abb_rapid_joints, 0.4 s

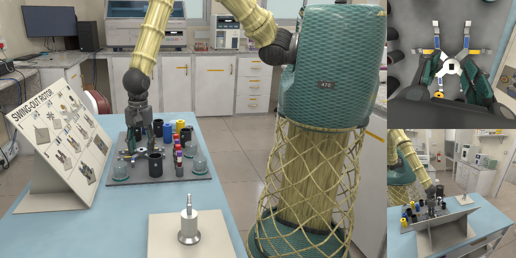R joints 141 30 -15 106 -25 -31 -26, 640 -547 45, -1 0 -100, 30 -95 0, 54. Torso joints 680. Camera 1387 5 475, -84 -40 -37, -43 90 1
MoveAbsJ [141.4,29.8,-15.0,105.9,-25.3,-31.1,-26.4], vmax, fine, tool0;
g_MoveTo 53.6;
Set_torso [679.9];

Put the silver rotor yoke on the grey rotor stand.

MoveAbsJ [141.4,29.9,-15.0,105.9,-25.3,-31.1,-26.5], vmax, fine, tool0;
g_MoveTo 0.0;
